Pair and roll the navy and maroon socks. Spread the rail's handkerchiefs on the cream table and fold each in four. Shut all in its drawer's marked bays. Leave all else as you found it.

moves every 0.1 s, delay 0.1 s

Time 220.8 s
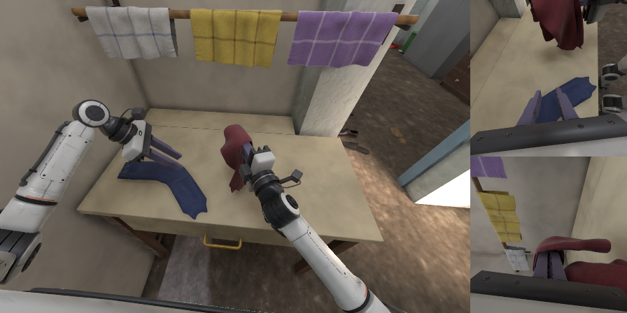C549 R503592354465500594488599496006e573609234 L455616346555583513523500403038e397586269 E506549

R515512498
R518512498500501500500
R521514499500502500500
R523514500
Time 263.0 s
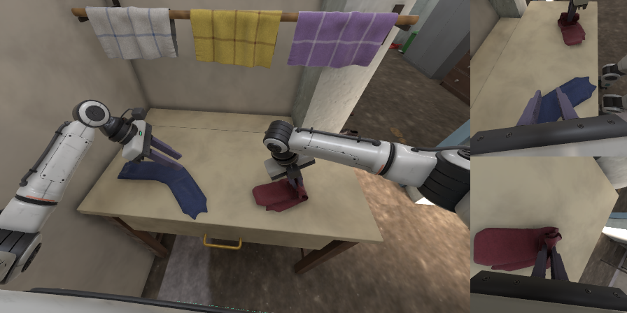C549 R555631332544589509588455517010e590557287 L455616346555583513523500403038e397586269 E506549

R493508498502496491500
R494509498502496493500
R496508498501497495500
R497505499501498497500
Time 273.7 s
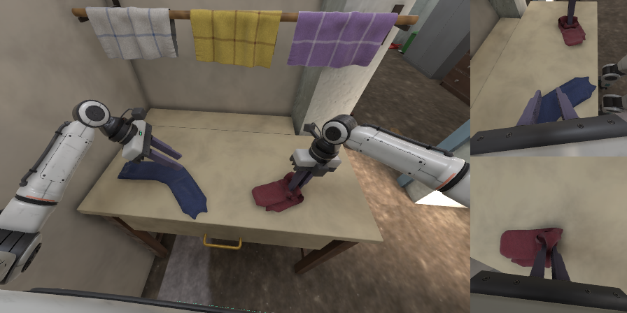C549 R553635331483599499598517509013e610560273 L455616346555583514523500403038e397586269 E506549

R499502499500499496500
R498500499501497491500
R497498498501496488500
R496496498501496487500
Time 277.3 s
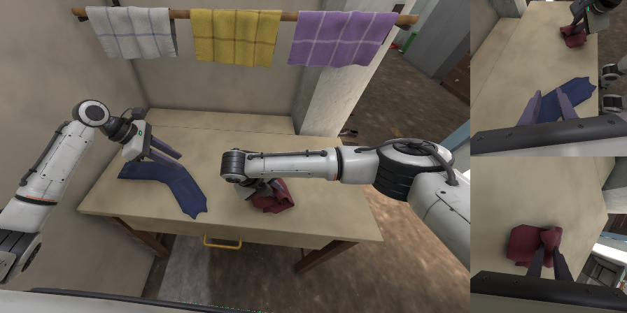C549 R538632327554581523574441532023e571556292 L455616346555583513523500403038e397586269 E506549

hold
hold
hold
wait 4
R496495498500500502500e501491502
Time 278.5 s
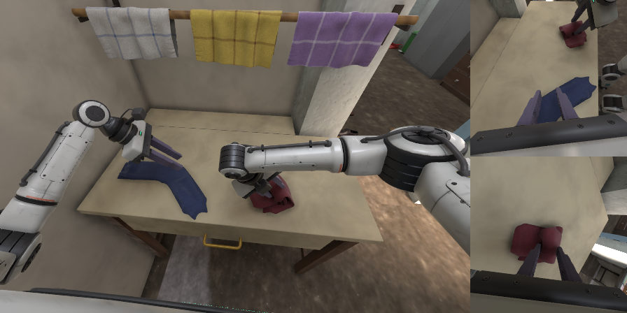C549 R535627325550583522576445534042e571551294 L455616346555583513523500403038e397586269 E506549

R493489497498500506503e507488501
R496492497496502509500e514491499
R498495498495504513506e524495496
R500496499495505516500
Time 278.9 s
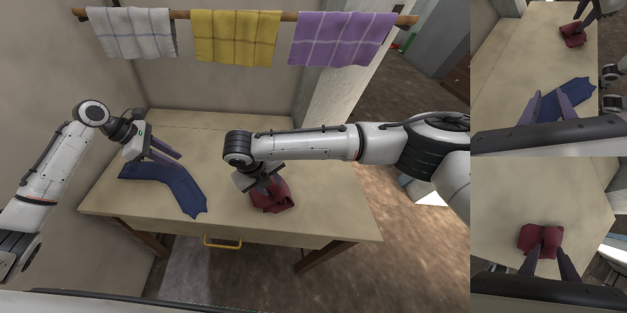C549 R532622324540590518583456535047e574545294 L455616346555583513523500403038e397586269 E506549

R502497499494505517503
R505497499494504517500
R508497500494504517503
R510498501494505516500
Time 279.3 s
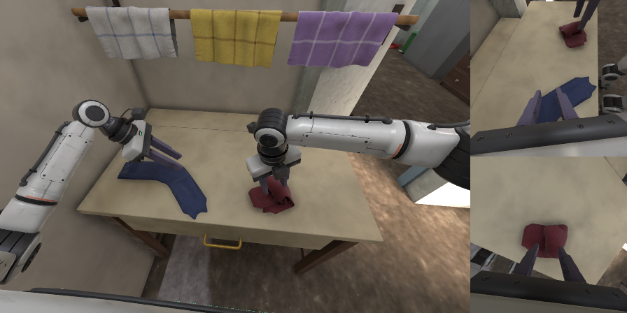C549 R533621323517598508593482531054e589545290 L455616346555583513523500403038e397586269 E506549

R512498502495505515500
R514498503496504514500
R515499504496503513504
R515500504496503511500
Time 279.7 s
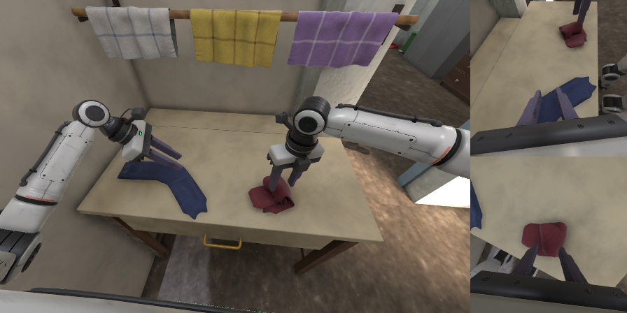C549 R539620324494600500597506525058e603547282 L455616346555583513523500403038e397586269 E506549

R513499503497503509500
R507500501498501505500
R502500501
R500500500500500500500
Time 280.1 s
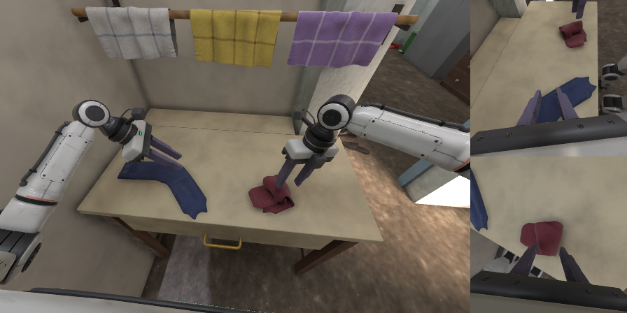C549 R543620326483598496596518522058e610549277 L455616346555583513523500403038e397586269 E506549

R500500500
hold
R501504501
R501508501
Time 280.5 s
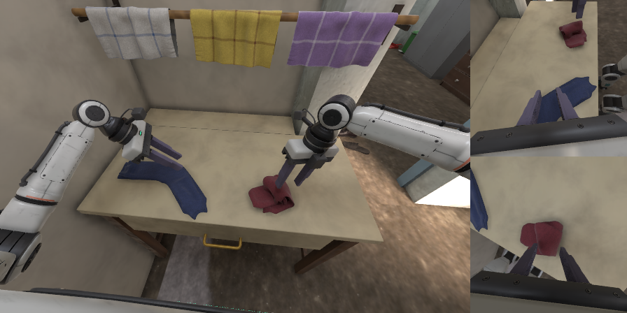C549 R543620326483598497596518522058e610549277 L455616346555583513523500403038e397586269 E506549

R501511501500501500500
R502512501
R502513501
R501513502500501500500
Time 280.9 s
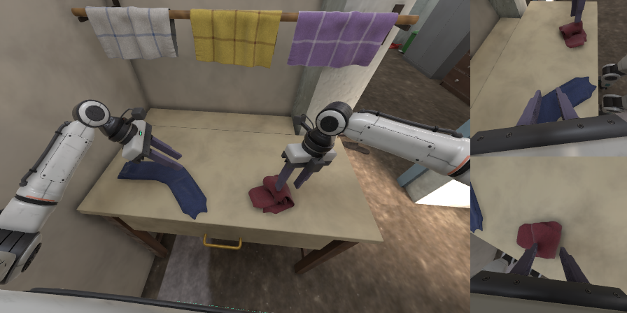C549 R544625326483598497596518521058e610551276 L455616346555583513523500403038e397586269 E506549

R500513501
R500513500
R500513500
R500512500500501500500
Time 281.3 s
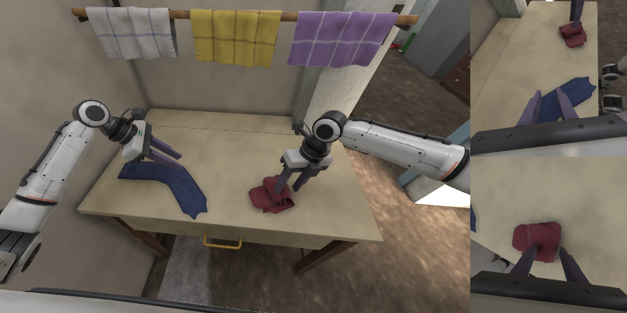C549 R544631326483598496596518520058e609554276 L455616346555583513523500403038e397586269 E506549

R498510500
R497507500
R498504499
R499502500
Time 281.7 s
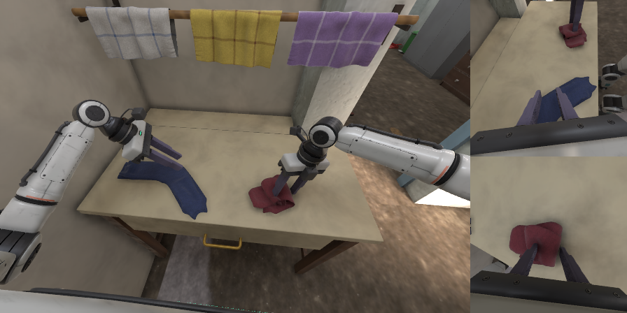C549 R543634326483598496596518520058e608556276 L455616346555583513523500403038e397586269 E506549

R500501500
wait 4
R500502500
R500503500
R500504500
R500504500
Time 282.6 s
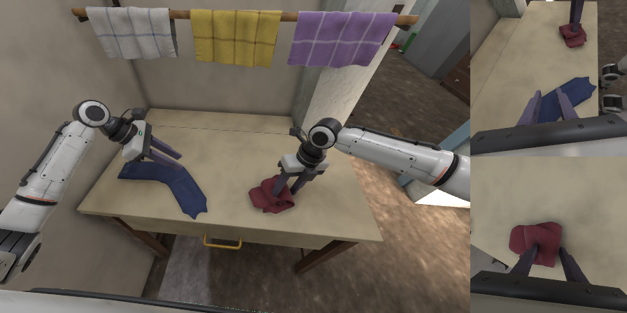C549 R543635326482598497596518519058e608556276 L455616346555583513523500403038e397586269 E506549

R500505500
R501505500500500499500
R501506500
R500500500
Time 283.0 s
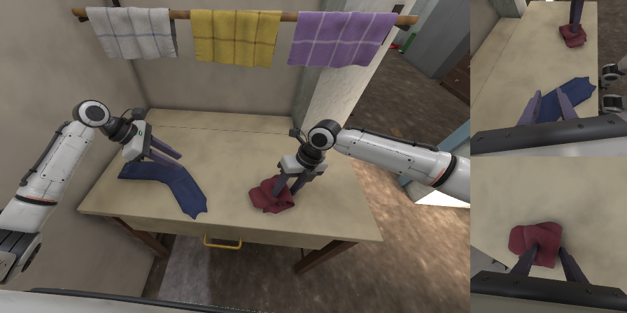C549 R543636326482598497596518520058e607557276 L455616346555583514523500403038e397586269 E506549

hold
hold
R501502500500500500500
hold
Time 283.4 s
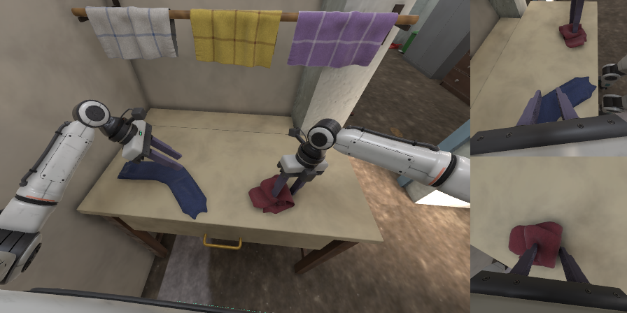C549 R543636326483598497596518520058e607557276 L455616346555583513523500403038e397586269 E506549

hold
hold
R501501500500500499500
R500501500500500499487
R498502500
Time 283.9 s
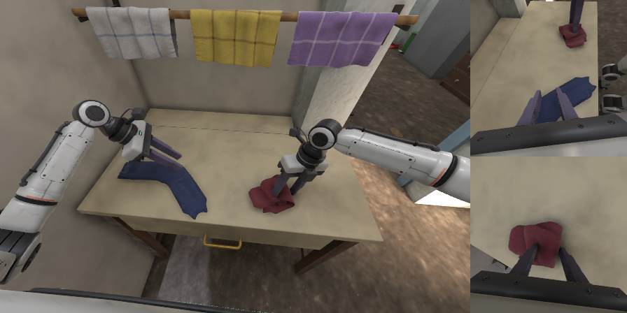C549 R543636326482598497596518520058e608557276 L455616346555583513523500403038e397586269 E506549

R497502499500500499472
R496502499
R497502499500500499490
R496503499500500499490
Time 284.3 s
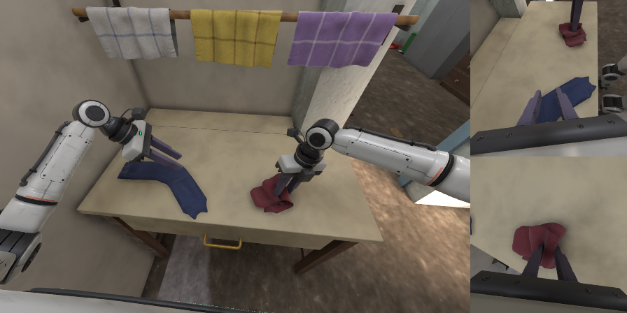C549 R541635326482598497596518520024e607557277 L455616346555583514523500403038e397586269 E506549

R496504498500500499490
R495504498499500500490
R495504498499500500491
R496504498500500500492
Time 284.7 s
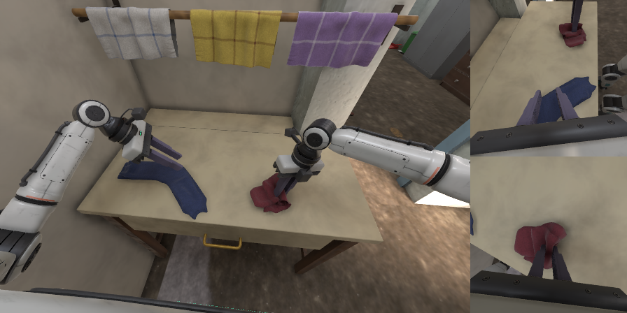C549 R540635326483598497596518520014e606557278 L455616346555583514523500403038e397586269 E506549

R498504499500500500493
R499505499499500500493
R499505499499500500493
hold
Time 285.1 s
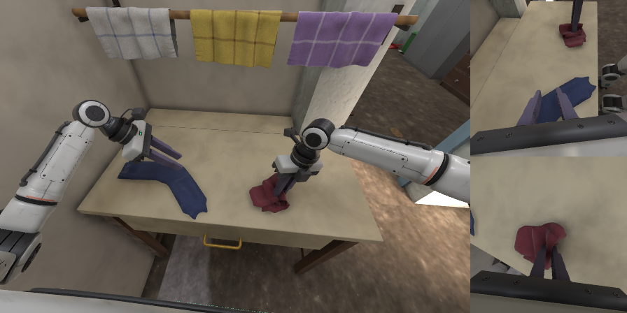C549 R539635326483598497597518519014e605557278 L455616346555583514523500403038e397586269 E506549

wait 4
R498501499501499495500
R498498499502499490500
R497496498502499487500
R496493498502499486500
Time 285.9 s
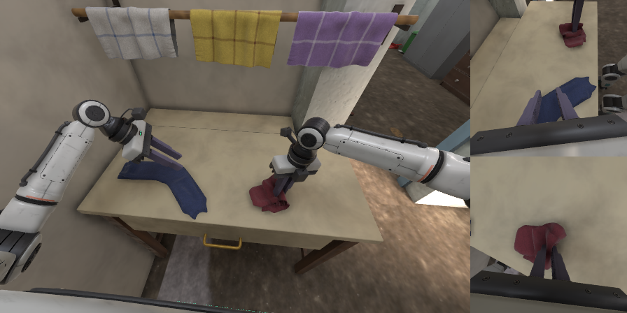C549 R539634326490599498597510520013e603556280 L455616346555583513523500403038e397586269 E506549

R494492498503498486500
R492491499503498486500
R489490498503498487500
R487491497504497487500
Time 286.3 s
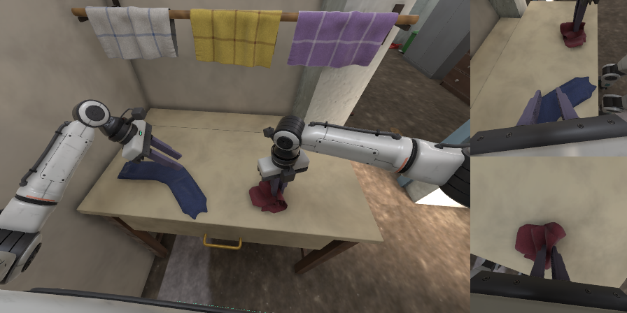C549 R536631325510599502597489522013e594553286 L455616346555583513523500403038e397586269 E506549

R486495496504497486500
R486499496503498486500
R486501497503498486500
R487502497504498487500
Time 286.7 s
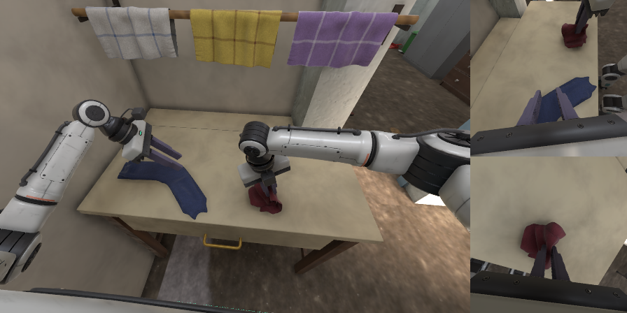C549 R530629323530595508592469525013e579551292 L455616346555583513523500403038e397586269 E506549

R488503496504498488500
R489505497504498488500
R490507497503498489500
R492508497503498491500
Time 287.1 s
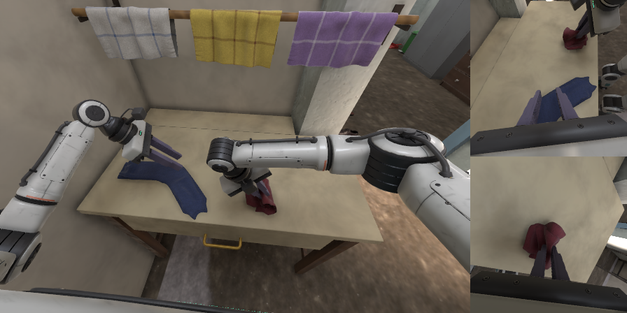C549 R525630322548587514583450525013e563552294 L455616346555583513523500403038e397586269 E506549

R494508498503499492500
R496507499502499493500
R498505499501499496500
hold
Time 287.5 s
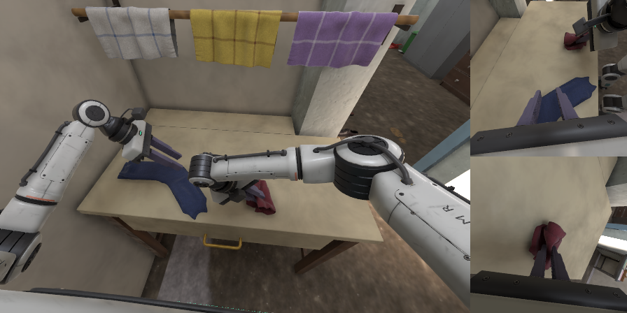C549 R522633321557580518576440524013e552555293 L455616346555583513523500403038e397586269 E506549

hold
hold
hold
R506500502499501502500
R513499504499502503500
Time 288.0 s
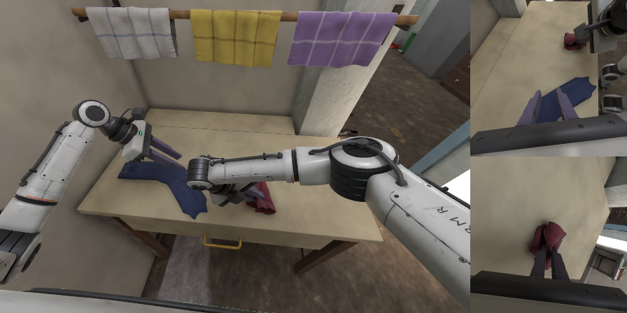C549 R522633321559578519575438524013e551556293 L455616346555583513523500403038e397586269 E506549

R518498505499503503500
R521499504499504503500
R524500503499505502500e522494502
R527500501499505501500
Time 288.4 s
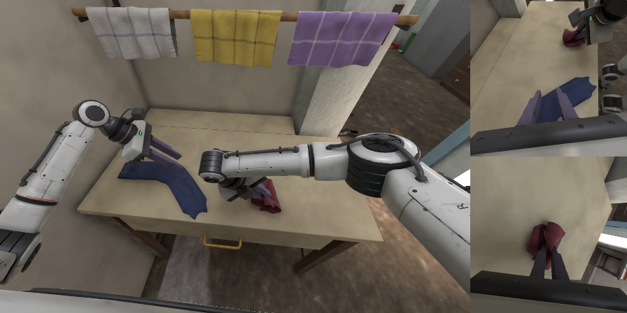C549 R529632323556581516578442522012e560554294 L455616346555583513523500403038e397586269 E506549

R529500500500506501500
R530500498500507501500
R532500497499507501500
R533500497499507500500
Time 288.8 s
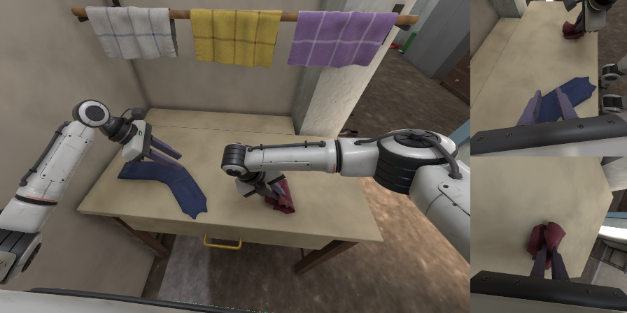C549 R541632323556582510581443515012e571552293 L455616346555583513523500403038e397586269 E506549

R533501496500508500500
R534501495500508501500
R534501495500506501500
R533500495500506500500
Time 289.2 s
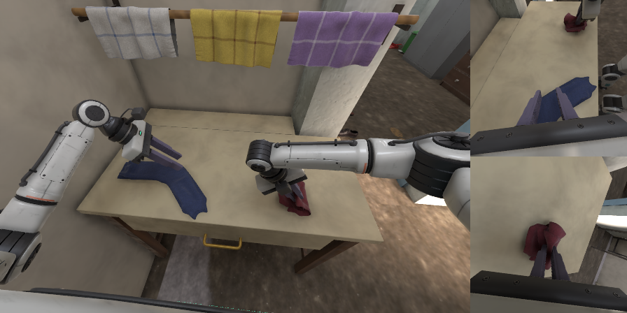C549 R556632321555583504583445506012e584551291 L455616346555583513523500403038e397586269 E506549

R533500494500506499500
R533501494500506499500
R531501494500505500500
R530501494500505500500
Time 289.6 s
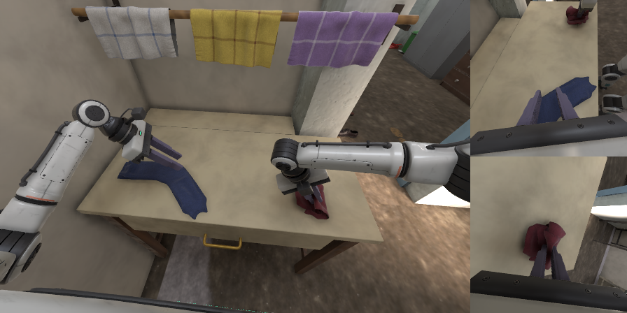C549 R570632318555583499583445499012e596550286 L455616346555583513523500403038e397586269 E506549

R529501494500505499500e517494491
R527501495500505499500
R525501495500504500500
R523502496500503499500
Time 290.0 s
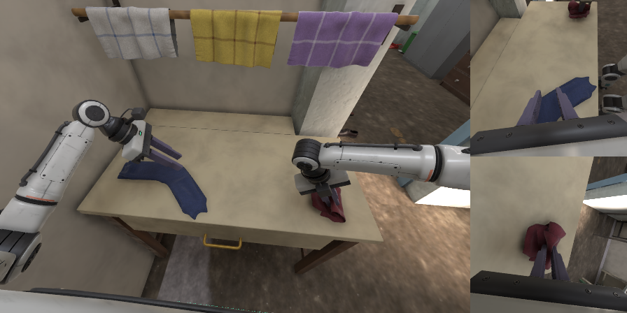C549 R583633316555583495583444493012e604548281 L455616346555583514523500403038e397586269 E506549

R520503497499502498500
R517503498499501497500
R510503499
hold
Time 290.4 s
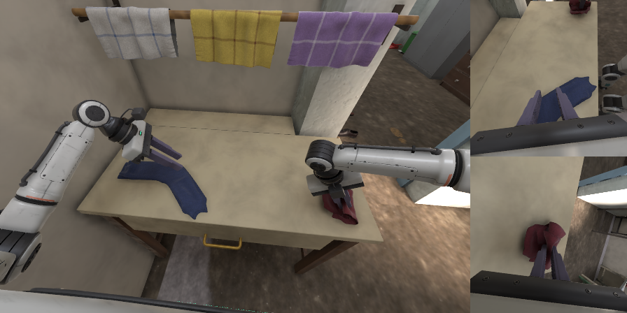C549 R592633314557582493581442491012e609548278 L455616346555583513523500403038e397586269 E506549

R501502500
hold
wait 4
R498498500500500498500
R495495500500500497500
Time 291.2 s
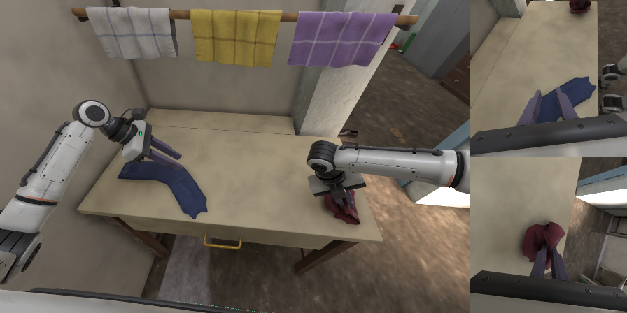C549 R593633314558581493581442491012e609548278 L455616346555583513523500403038e397586269 E506549

R492495501500500496500
R491496501500500496500
R490499501500500495500
R491502501500500493500e480501513
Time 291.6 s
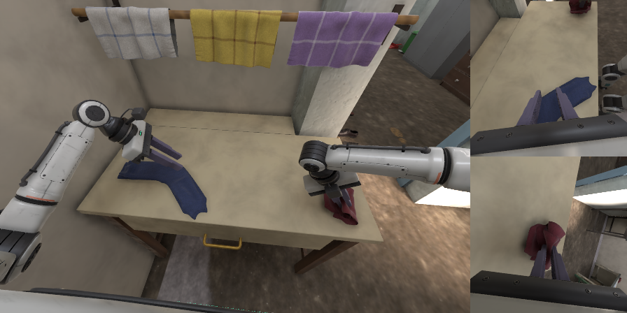C549 R590631314562578493578438492012e605548281 L455616346555583513523500403038e397586269 E506549

R492505501500500493500e479499513
R494505501500500495500e482501510
R497503500500500497500e490501505
R499502500
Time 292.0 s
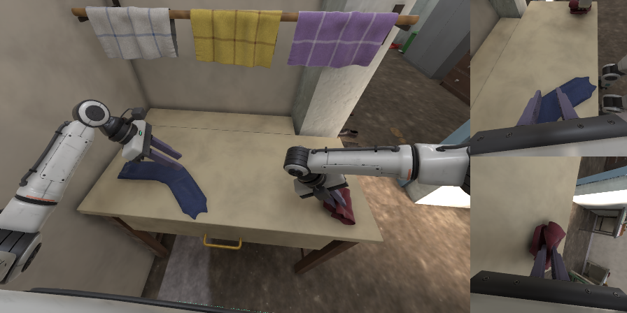C549 R586633315569572493572431492012e597549286 L455616346555583514523500403038e397586269 E506549

hold
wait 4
R500500500
hold
R500500500500501500505
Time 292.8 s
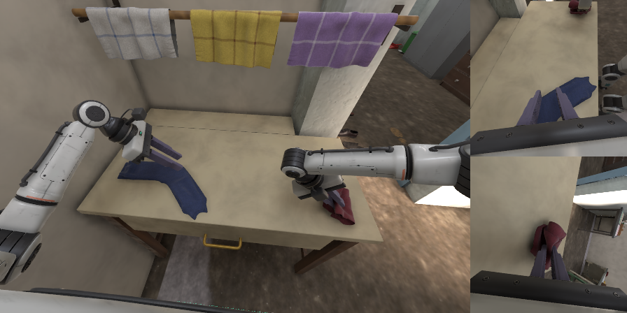C549 R586633315570571493571430492012e596549286 L455616346555583513523500403038e397586269 E506549

R501499500
R502498500500500501510
R503497500
R503497500500500500512
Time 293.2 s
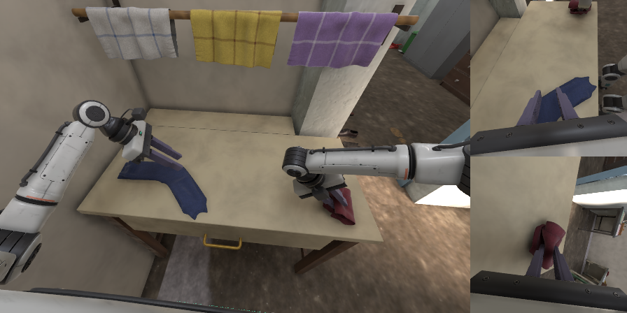C549 R587632315569572493572431492023e597548286 L455616346555583513523500403038e397586269 E506549

R503496500
R503496500499501500509
R502497500
R502498500
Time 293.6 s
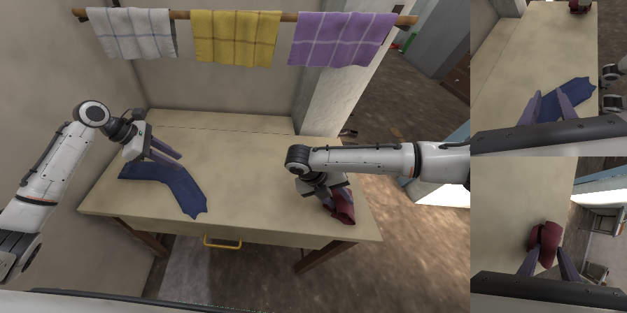C549 R588631315569572491572431492044e598547285 L455616346555583513523500403038e397586269 E506549

hold
hold
R500500500
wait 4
R495496500501500502500
R490492500501500503500
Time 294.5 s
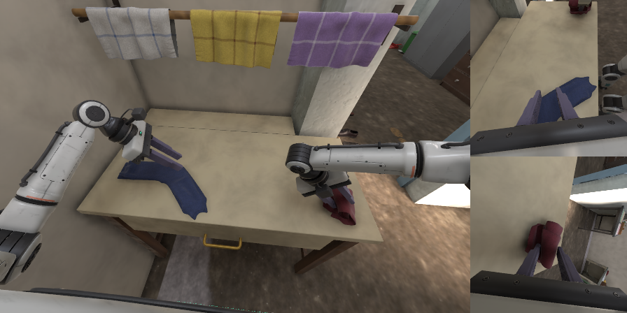C549 R588630315569572491572431492044e598547285 L455616346555583513523500403038e397586269 E506549

R487490501500499503500e498488503
R486490502500499504500e497483504
R488489501501500504500e499487502
R491489500501500505504e505491498
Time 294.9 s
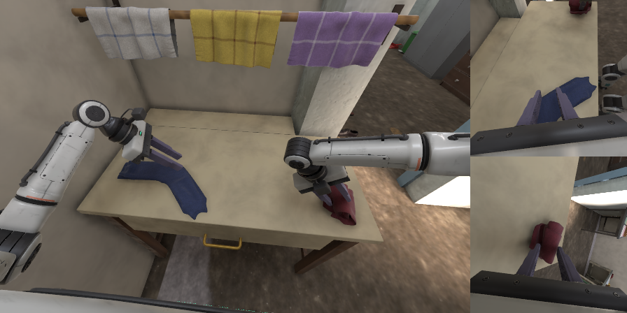C549 R583626315565576493575435492044e598542286 L455616346555583513523500403038e397586269 E506549

R494490501501500509500e514489493
R496491500501500513510
R499491500501500516500
R502492500501500517505
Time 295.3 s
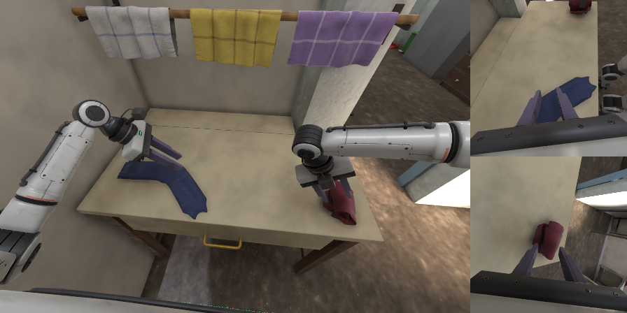C549 R580621315554584495583445491054e603537283 L455616346555583513523500403038e397586269 E506549

R504492500502500517500
R506493499502500517505
R509493499502500517500
R511494499501500516504
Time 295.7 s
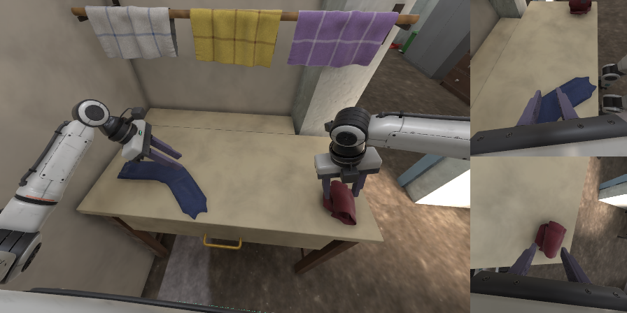C549 R581618315531595497595469490064e617535271 L455616346555583513523500403038e397586269 E506549

R513494499501500514500
R514495499501500513500
R514497498501500511500
R513498498501501509500
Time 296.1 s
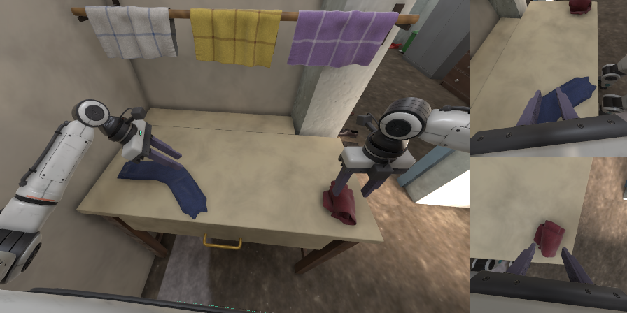C549 R587615315508600499599492490068e628535257 L455616346555583513523500403038e397586269 E506549

R508499500501501505500
R503500500500500502503
R500500500
hold
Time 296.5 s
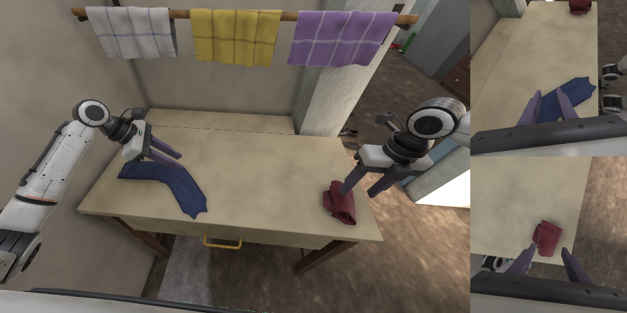C549 R591615314499600501599501489068e631535251 L455616346555583513523500403038e397586269 E506549

hold
hold
hold
L505501490499497503503
L511501480498495507504
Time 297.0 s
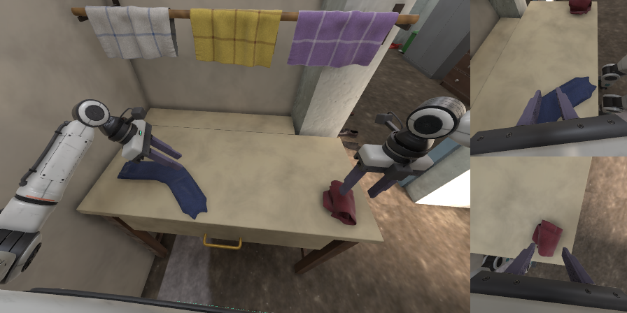C549 R590614314499600500599501489071e631535252 L455616346555583513523500403038e397586269 E506549

L514502474498494510500
L514503472498492511506
L515505470497491511500
L515506470496491512500
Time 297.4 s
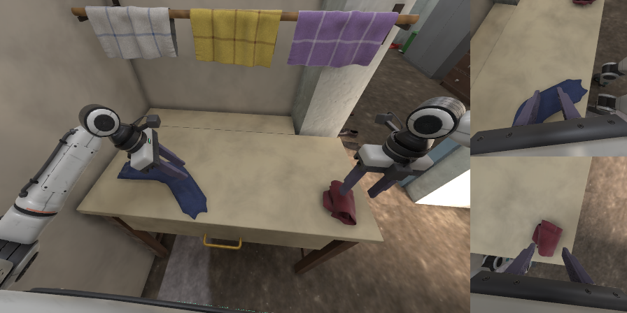C549 R590614314499600500599501489071e631535252 L460617335542590516533502406044e396588266 E506549

L514506471496490513500e508498510
L513507473496490514504e506492517
L510509476496489514500e508490521
L508509479496489514500e513490525
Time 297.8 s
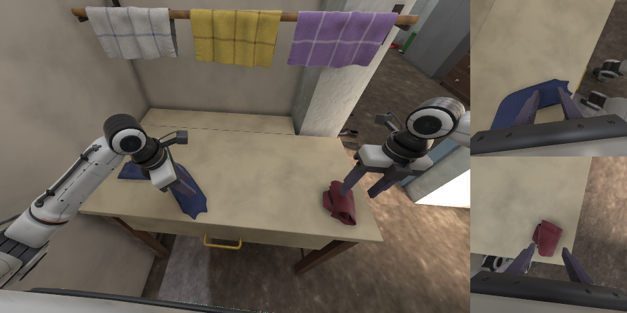C549 R590615314499600500599501489071e631535252 L466620322520597516546505411048e399588270 E506549

L506509483496489514500e516489526
L504511487496490514500e517489524
L503516490497493509500e510492515
L503521494498497504500e502495507
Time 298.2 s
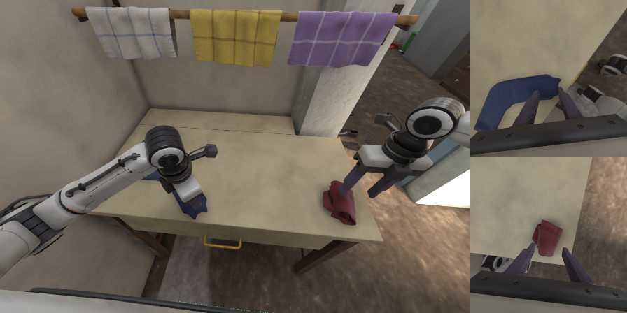C549 R590615314499600500599501489071e631535252 L469624315496599513558513420048e406583280 E506549

L501521497499499501500e496495503
L500518499e494493502
L500513501e494493501
L499508502e496494501
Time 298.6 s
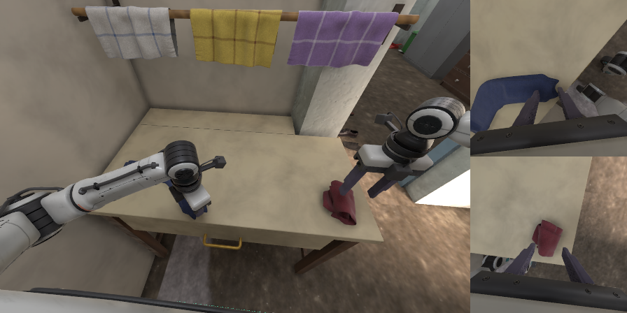C549 R590615314499600500599501489071e631535252 L470633313491599511560514421048e405581283 E506549

L498504501e497497501
Le499499501
L500500500500500500500
hold
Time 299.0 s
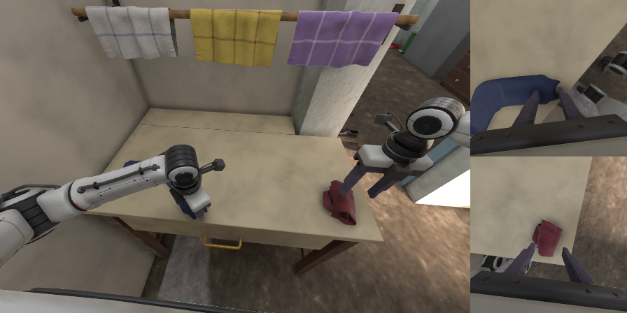C549 R590615314499600500599501489071e631535252 L469635313492599511560514421048e404579283 E506549

hold
L501501500
L501503500
L500504500
L500503500
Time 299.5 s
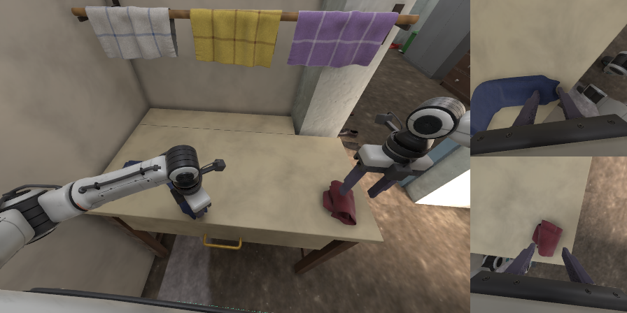C549 R590615314499600500599501489071e631535252 L469636313492599511560514421048e404579283 E506549

L500503500
L500503500
L500503500
L500503500
